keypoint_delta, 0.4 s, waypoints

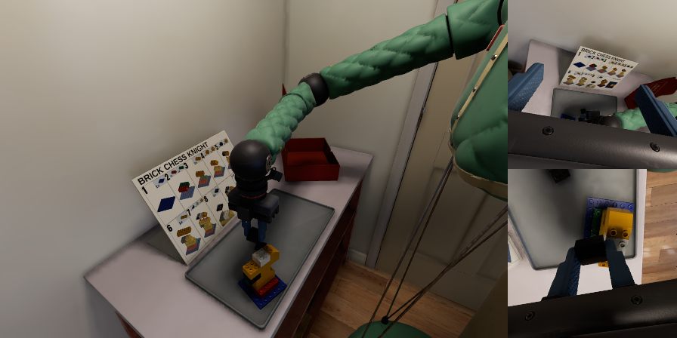R -16 448 454, 0 100 0, 87 0 -50, 30. L -232 -34 276, -33 64 70, 61 -42 67, 110. Camera 1437, -2 50 87, 100 4 0

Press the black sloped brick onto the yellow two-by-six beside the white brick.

R490510449529500491468500510 L500500500500500499499500499
